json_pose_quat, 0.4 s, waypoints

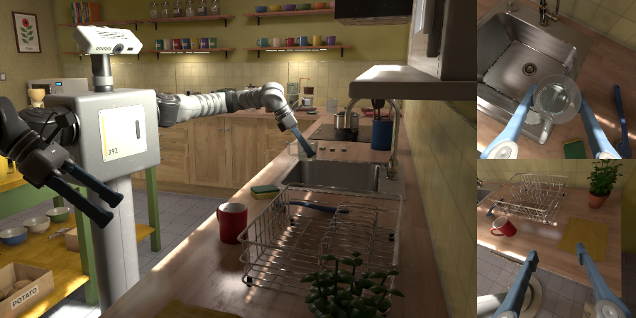R 502 -378 221, 56 47 -68, 64 -77 0, 83. L 502 533 149, 47 30 -83, 55 -84 1, 77. Camera 1104 -815 492, -55 80 -25, 83 56 -1
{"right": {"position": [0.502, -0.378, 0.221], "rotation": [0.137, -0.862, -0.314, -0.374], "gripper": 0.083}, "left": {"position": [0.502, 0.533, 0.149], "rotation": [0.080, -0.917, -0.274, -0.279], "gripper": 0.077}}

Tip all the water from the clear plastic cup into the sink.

{"left": {"position": [0.491, 0.621, 0.129], "rotation": [0.109, -0.887, -0.358, -0.270], "gripper": 0.074}}
